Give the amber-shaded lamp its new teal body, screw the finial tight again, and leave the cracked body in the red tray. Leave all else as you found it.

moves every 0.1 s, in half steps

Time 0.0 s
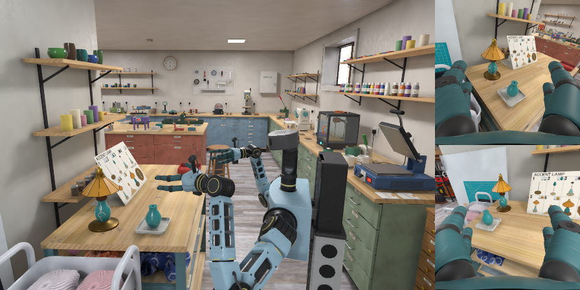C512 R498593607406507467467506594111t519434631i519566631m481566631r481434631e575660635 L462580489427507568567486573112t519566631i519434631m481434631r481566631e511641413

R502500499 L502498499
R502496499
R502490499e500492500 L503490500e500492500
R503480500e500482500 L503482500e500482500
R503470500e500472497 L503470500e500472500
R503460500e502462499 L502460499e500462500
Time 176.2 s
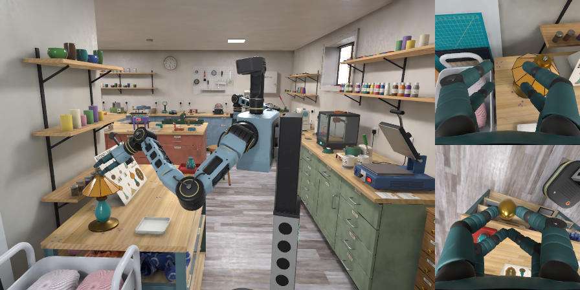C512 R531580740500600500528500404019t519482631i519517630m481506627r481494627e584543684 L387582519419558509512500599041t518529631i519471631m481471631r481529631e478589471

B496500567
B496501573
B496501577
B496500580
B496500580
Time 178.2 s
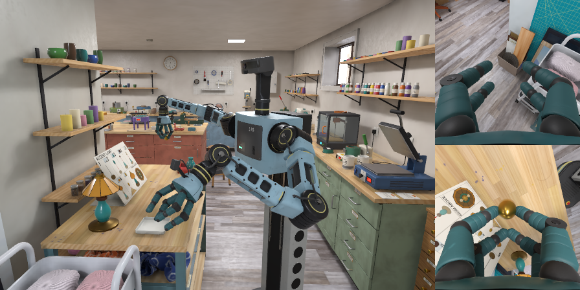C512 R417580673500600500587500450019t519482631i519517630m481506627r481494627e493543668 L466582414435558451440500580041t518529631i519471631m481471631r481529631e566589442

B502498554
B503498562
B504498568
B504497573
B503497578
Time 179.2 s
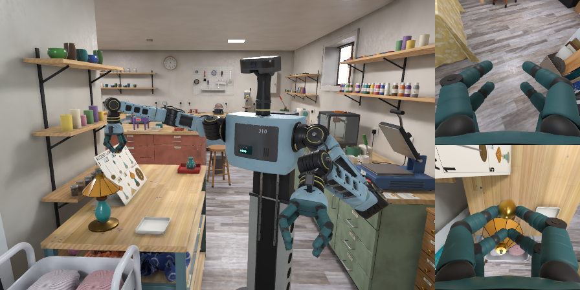C512 R375580583500600500600500502019t519482631i519517630m481506627r481494627e443543620 L550582386469558424407500538041t518529631i519471631m481471631r481529631e620589461

B503498566
B503498559
B503498551
B502499541
B501499531
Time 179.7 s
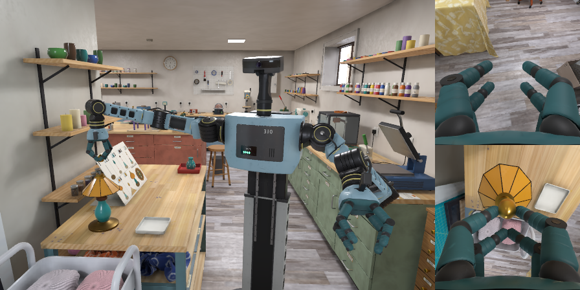C512 R372580547500600500598500521019t519482631i519517630m481506627r481494627e431543594 L581582387484558420402500519041t518529631i519471631m481471631r481529631e637589476

B501499520
B501500509
hold
hold
hold
R502504506
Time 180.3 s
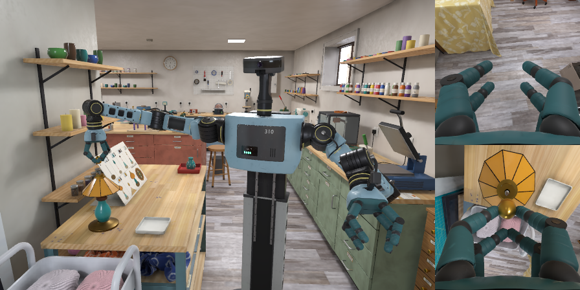C512 R372580542500600500597500524019t519482631i519517630m481506627r481494627e430543590 L586582388487558419401500517041t518529631i519471631m481471631r481529631e640589479

R501512509
R500524514500498500500
R500532514
R501532512
R501526509
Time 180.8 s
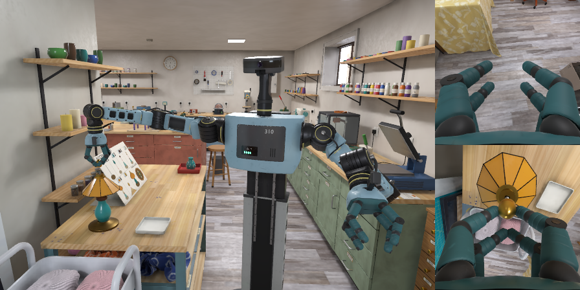C512 R372585545500600500597500524019t519482631i519517630m481506627r481494627e431543592 L586582388487558419401500517041t518529631i519471631m481471631r481529631e640589479

hold
R502506503
hold
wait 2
R503498500
R504500499
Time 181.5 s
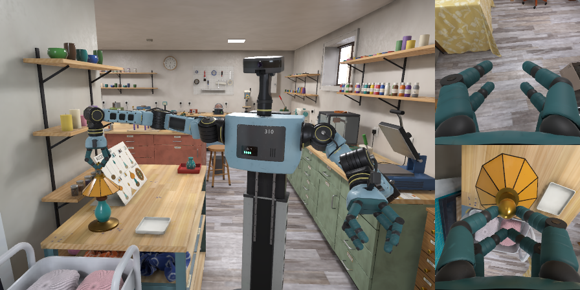C512 R371587545500600500597500524019t519482631i519517630m481506627r481494627e431543592 L586582388487558419401500517041t518529631i519471631m481471631r481529631e640589479

R503504498
R503506498
R503508500
R503510500
R504510502
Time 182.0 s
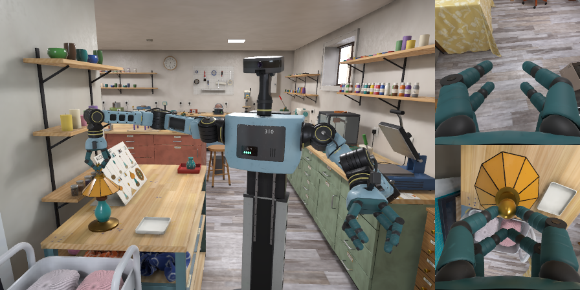C512 R371589545500600500597500525019t519482631i519517630m481506627r481494627e431543592 L585582388487558419401500517041t518529631i519471631m481471631r481529631e640589479

R504510502
R504510502
R503510500
R503508500
R503506500
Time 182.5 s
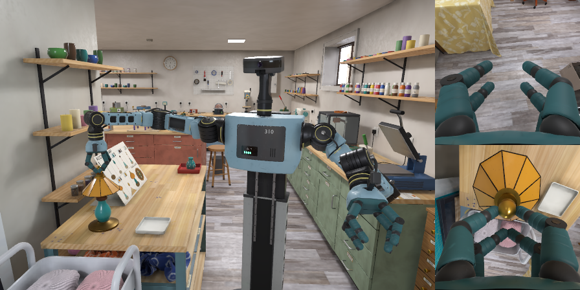C512 R371592545500600500597500525019t519482631i519517630m481506627r481494627e431543593 L586582388487558419401500517041t518529631i519471631m481471631r481529631e640589479

R502502503
R503498500
hold
hold
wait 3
R494498502500548500500
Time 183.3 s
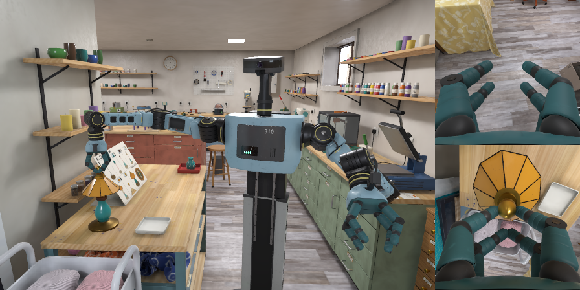C512 R371592544500600500597500524019t519482631i519517630m481506627r481494627e431543592 L586582388487558419401500517041t518529631i519471631m481471631r481529631e640589479

R482498503500598500500
R477498506500636500500
R475498510500648500500
R475498517500652500500
R480498524500652500500
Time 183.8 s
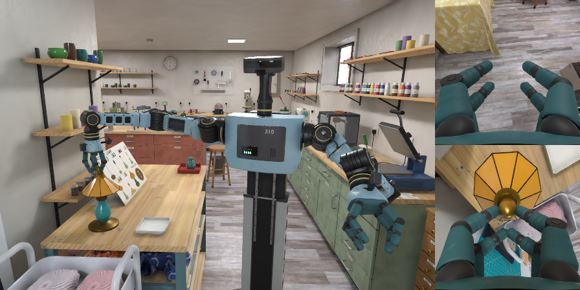C512 R367592546500600500575500433019t519482631i519518630m481506627r481494627e430544589 L586582388487558419401500517041t518529631i519471631m481471631r481529631e640589479

R485500528500654500500
R490500531500654500500
R497498534501654502500
R503498535501652502500
R510498535500652500500e511494522
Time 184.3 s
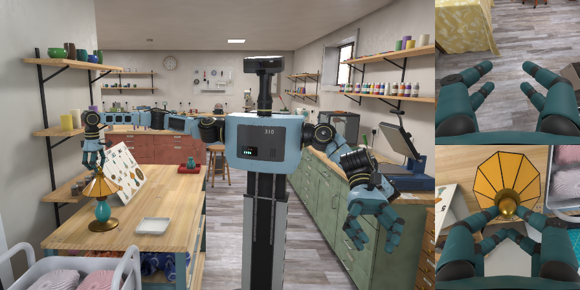C512 R365592551500600500474500404019t519483631i519518631m481506627r481494627e430542591 L586582388487558419401500517041t518529631i519471631m481471631r481529631e640589479

R516498533500652500500e513496525
R521500529500652500500
R526500523500654500500
R530498518500654500500
R532500511499654498500
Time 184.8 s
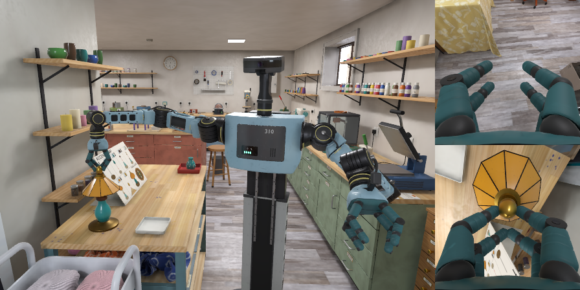C512 R369592555499600500402499481019t519483631i519518630m481506627r481494627e434541596 L586582388487558419401500517041t518529631i519471631m481471631r481529631e640589479

R532500507499652498500
R532498500499652498500
R530498494500652497500
R527498486500654497500
R522500482500654500500
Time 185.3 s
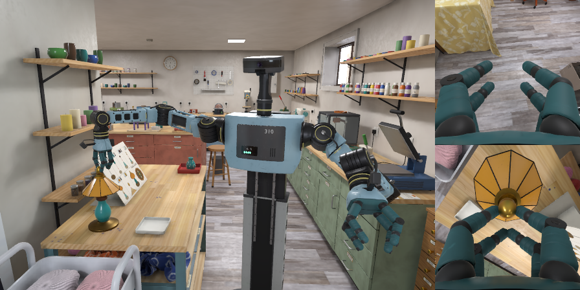C512 R374592553500600500439500579019t519482631i519517630m481506627r481494627e436538599 L585582388487558419401500517041t518529631i519471631m481471631r481529631e640589479

R517500479500654500500
R513498476500652500500e492504489
R507500478499636498500t500511496i501483492m500493496r500507496
R505500494500554500500t500504499i500494498m500498499r500503499
R505500511500460500500t500499500i500501500m500501500r500499500
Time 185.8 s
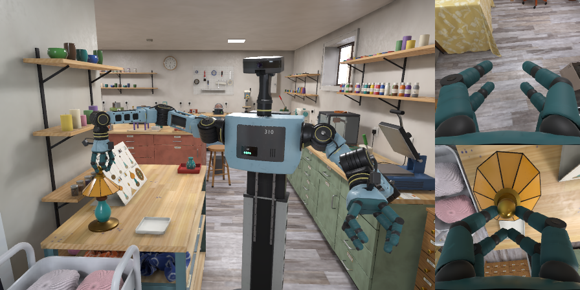C512 R375592549500600500516500599020t519480631i519517630m481506627r481494627e435538598 L585582388487558419401500517041t518529631i519471631m481471631r481529631e640589479

R506498525500388500500t500497500i500504500m500503500r500497500
R502498530500358500500t500496500i500505500m500505500r500495500
R495498531500348500500m500504500
R487500526500346500500i500501500
R481500521500346500500t500501500i500501500m500508502r500492502
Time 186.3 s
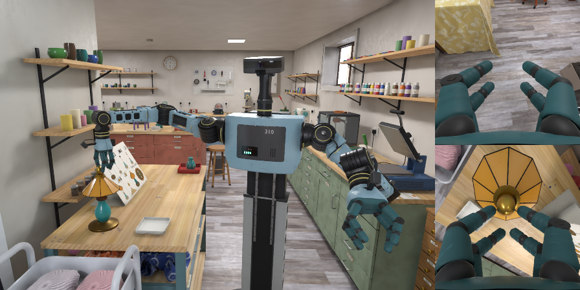C512 R374592555500600500425500566029t519476631i519522630m481511627r481489627e436538600 L586582388486558419401500517041t518529631i519471631m481471631r481529631e640589479

R477500516500346500500t500501500i500501501m500509503r500490503
R475498510500346500500m500509503r500490503
R475498506501346502500m500507502r500493502
R473498500501346502500
R475498493501346502500m500503501
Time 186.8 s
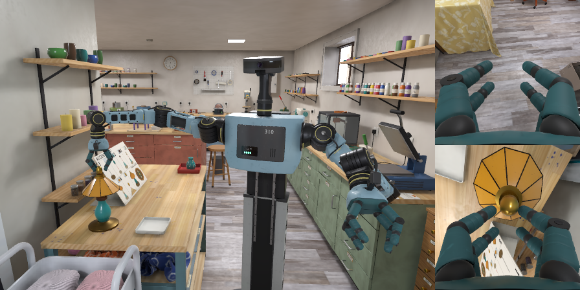C512 R368592556500600500408500462029t519477631i519523631m481522630r481478631e434540596 L586582388487558419401500517041t518529631i519471631m481471631r481529631e640589479

R478498486500346500500r500498501
R482498481500346500500
R487498478498346501500
R494498475498346501500
R502498474500346503500
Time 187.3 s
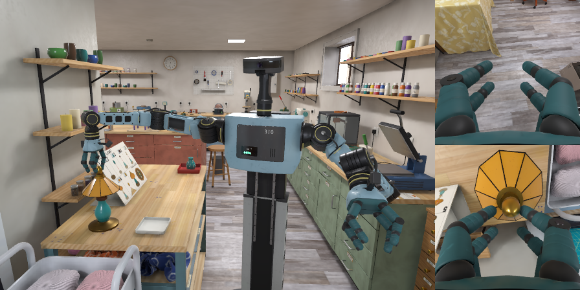C512 R365592551501600500493500400030t519477631i519524632m481523631r481477631e430542591 L585582388487558419401500517041t518529631i519471631m481471631r481529631e640589479

R507498475501346502500i500499499
R513498476501346502500
R517498479500346500500i500498499
R523498481500346500500i500497499e501506504
R527498486500346500500t499505500i500499500m500495500r500506500
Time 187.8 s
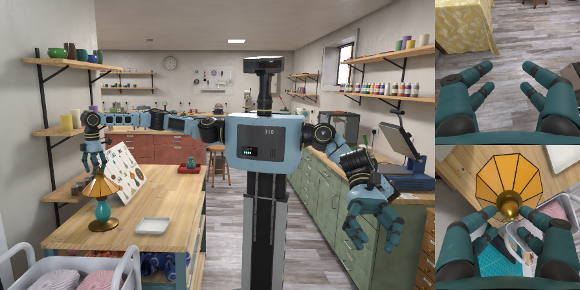C512 R367592546500600500587500450030t519477631i519524631m481523631r481477631e430543590 L586582388487558419401500517041t518529631i519471631m481471631r481529631e640589479

R530498491498346501500i500501500
R530498498500354500500t500505500r500506500
R524498503500396500500t500502499i500496499m500497499r500504498
R514498502500444500500t500507497i500488497m500491497r500510496
Rt500512495i500480494m500483493r500517493
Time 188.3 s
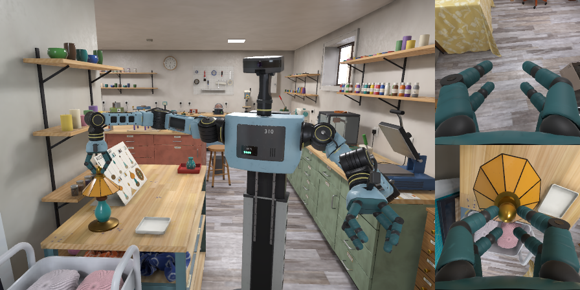C512 R371592546500600500597500526021t519482631i519519630m481515630r481487629e432542593 L585582388487558419401500517041t518529631i519471631m481471631r481529631e640589479

Rt500516494i500478492m500480491r500519491
Rm500485493r500514493
Rm500490496r500510496
R500498497500528500500t500521491i500474487m500484491r500516491
R493498497500574500500i500472486m500483490r500517490
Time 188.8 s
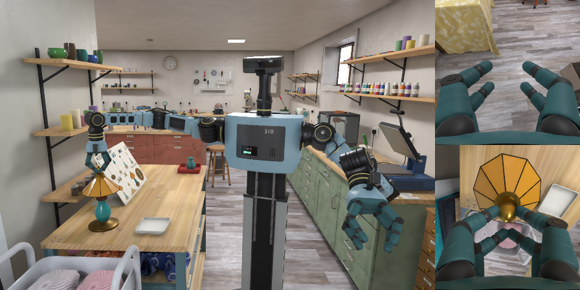C512 R371592546500600500598500520018t519483630i519517629m481506627r481495626e432542593 L585582388487558419401500517041t518529631i519471631m481471631r481529631e640589479

R486498500500618500500i500473487m500483490
R481498504500644500500t499519492i500474488m500485492r500515492
R481498508500654500500t499518493i500476489m500487493r500513493
R482498513498656501500t499517494i500477490m500488494r500512494
R483498517500656500500t500515494i500478491m500489495r500511495
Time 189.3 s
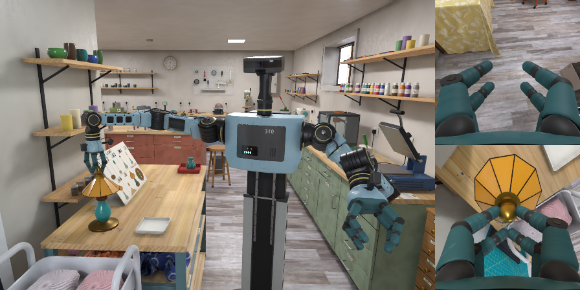C512 R367592547500600500569500427018t518484630i519518630m481506627r481495627e430543590 L586582388487558419401500517041t518529631i519471631m481471631r481529631e640589479

R488498521500656500500t500514494i500479491m500491495r500509495
R490498524500656500500t500512496i500482493m500493497r500507497e500506503
R496498525501656502500t500510496i500484494m500495497r500505497e504502509
R500498527501656502500t500509497i500486495m500497499r500503499
R505498528501656502500t500508497i500487496m500498499r500502499
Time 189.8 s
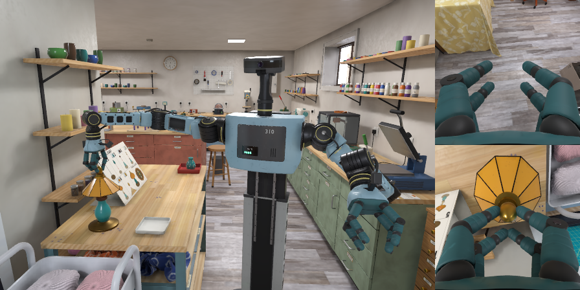C512 R367592551500600500465500406019t519483631i519519630m481507627r481494627e431543591 L586582388487558419401500517041t518529631i519471631m481471631r481529631e640589479

R511498526500656500500i500488496m500498499r500501499
R516500523500656500500m500498499r500501499
R519500521500656500500i500488496m500499499
R521498517500656500500
R524498513500656500500i500487495m500498499r500503499
